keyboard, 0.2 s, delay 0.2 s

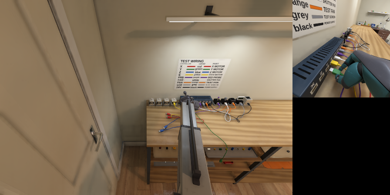R 411 809 859, -1 86 51, 100 1 1, 0, tips 16 35 122, 16 61 122, 7 32 71, -8 29 64, -17 31 57. Base. Camera 1704, 0 64 77, 100 0 0

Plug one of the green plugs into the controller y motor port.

> d1 w3
